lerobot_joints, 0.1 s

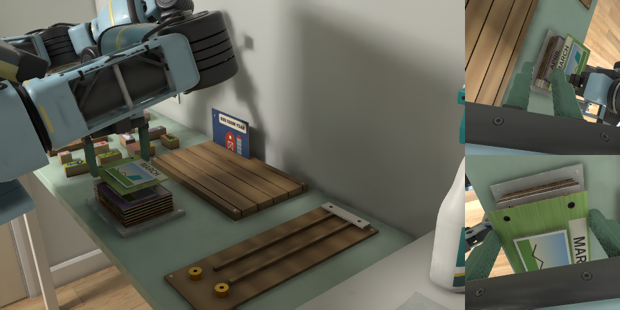R joints 132 4 -100 106 -82 78 10, 379 57 869, 0 1 -100, 100 1 0, 103. L joints 115 26 -64 74 116 -96 161, 550 79 993, -31 -56 -77, -87 -16 47, 24. Torso joints 347. Base. Camera 40 -853 1278, 52 76 -39, 81 -58 -5
{"right_j1.pos": 132.3, "right_j2.pos": 4.1, "right_j3.pos": -100.2, "right_j4.pos": 106.3, "right_j5.pos": -82.1, "right_j6.pos": 77.7, "right_j7.pos": 9.8, "right_grip.pos": 94, "left_j1.pos": 114.6, "left_j2.pos": 26.5, "left_j3.pos": -64.5, "left_j4.pos": 73.7, "left_j5.pos": 116.0, "left_j6.pos": -96.2, "left_j7.pos": 160.6, "left_grip.pos": 22, "t1.pos": 347.0, "forward.pos": 0.0, "left.pos": 0.0, "turn_left.pos": 0.0}

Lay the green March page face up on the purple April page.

{"right_j1.pos": 132.8, "right_j2.pos": 3.9, "right_j3.pos": -101.2, "right_j4.pos": 106.5, "right_j5.pos": -82.1, "right_j6.pos": 76.6, "right_j7.pos": 10.0, "right_grip.pos": 89, "left_j1.pos": 114.7, "left_j2.pos": 26.5, "left_j3.pos": -64.5, "left_j4.pos": 73.8, "left_j5.pos": 115.9, "left_j6.pos": -96.2, "left_j7.pos": 160.7, "left_grip.pos": 22, "t1.pos": 346.1, "forward.pos": -0.1, "left.pos": 0.0, "turn_left.pos": 0.0}
